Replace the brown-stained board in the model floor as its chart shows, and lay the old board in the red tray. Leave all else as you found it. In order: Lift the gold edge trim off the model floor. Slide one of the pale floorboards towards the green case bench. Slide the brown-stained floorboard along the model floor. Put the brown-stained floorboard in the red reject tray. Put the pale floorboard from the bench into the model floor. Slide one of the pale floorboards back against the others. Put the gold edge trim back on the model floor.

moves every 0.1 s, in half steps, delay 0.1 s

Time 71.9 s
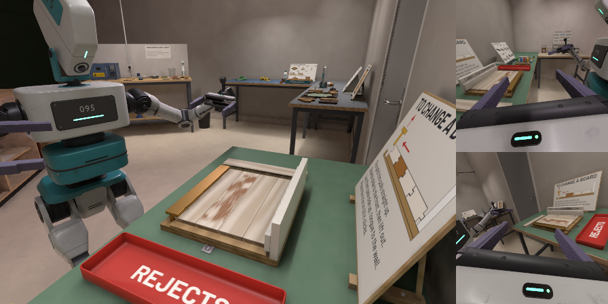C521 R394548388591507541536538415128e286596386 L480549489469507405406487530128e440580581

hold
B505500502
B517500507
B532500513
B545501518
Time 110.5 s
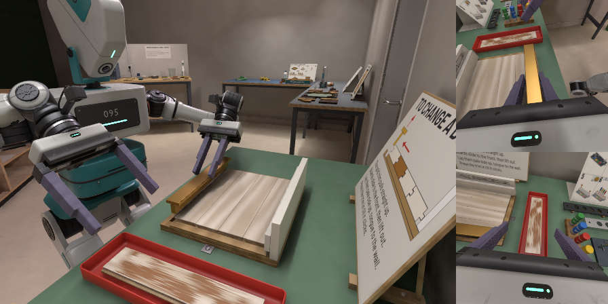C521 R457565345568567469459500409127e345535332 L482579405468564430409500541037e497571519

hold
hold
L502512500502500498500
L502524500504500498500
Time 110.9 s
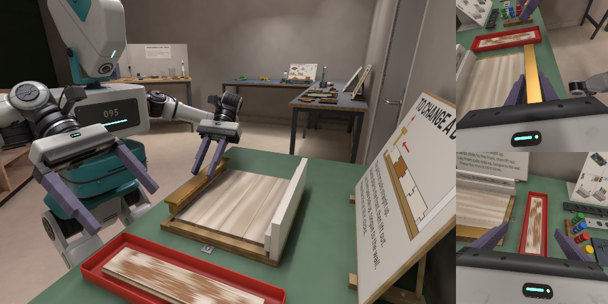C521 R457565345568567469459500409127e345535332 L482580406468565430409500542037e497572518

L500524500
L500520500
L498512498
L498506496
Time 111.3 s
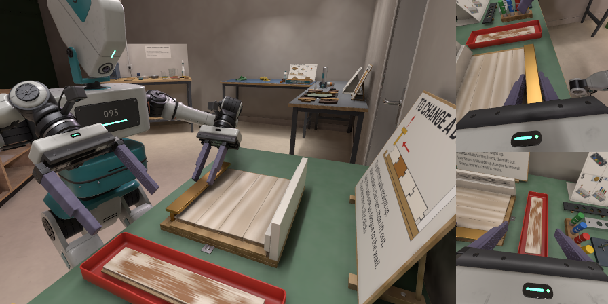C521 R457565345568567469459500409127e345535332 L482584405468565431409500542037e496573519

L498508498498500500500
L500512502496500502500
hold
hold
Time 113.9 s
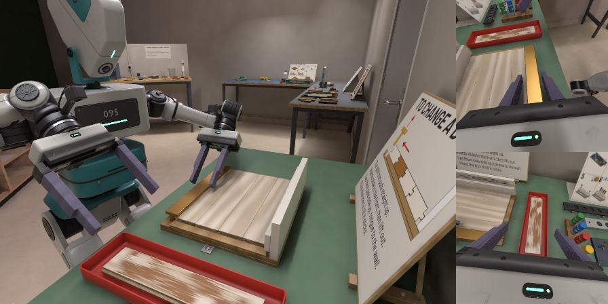C521 R457565345568567469459500409127e345535332 L482585405468564430409500542051e496574520

L501462510500500500510
L506448526
L509442545500500500525
L512442555
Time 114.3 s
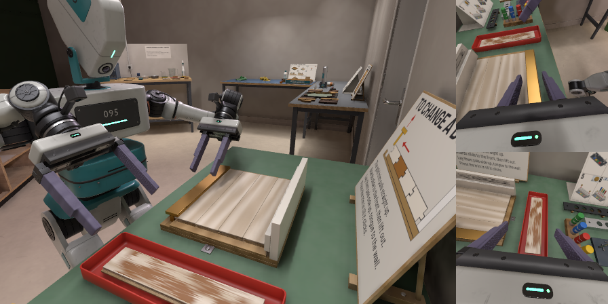C521 R457565345568567469459500409127e345535332 L483574411468564430409500541076e497569523

L514440561500500502516
L512440563
L510448555500502500508
L507460543
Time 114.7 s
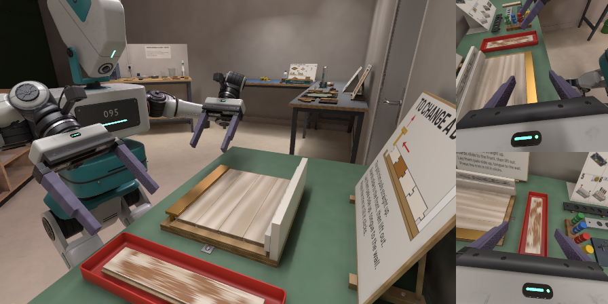C521 R457565345568567469459500409127e345535332 L486561424468564430409500541100e496563531

L506474526
L503490510
L500500502
hold
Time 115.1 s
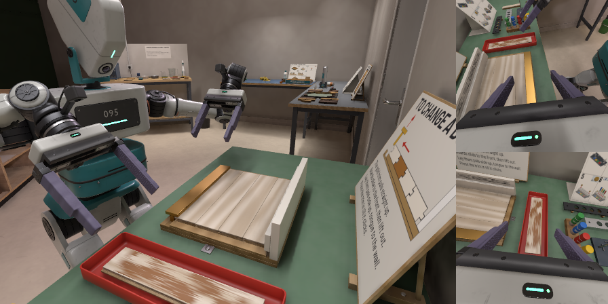C521 R457565345568567469459500409127e345535332 L487558428468564430409500542100e496561533

L500500500
hold
hold
hold
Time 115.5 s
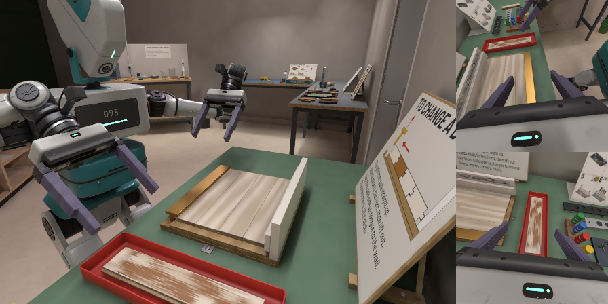C521 R457565345568567469459500409127e345535332 L487558428468564430409500542100e496561533

hold
hold
hold
hold
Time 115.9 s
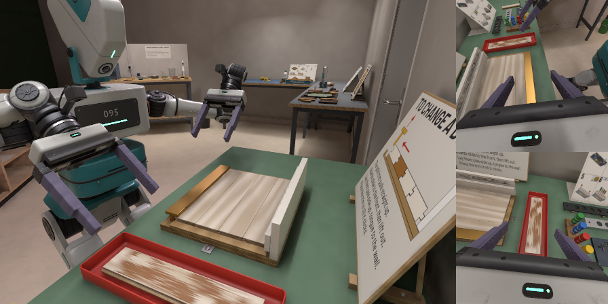C521 R457565345568567469459500409127e345535332 L487558428468564430409500542100e496561533

done
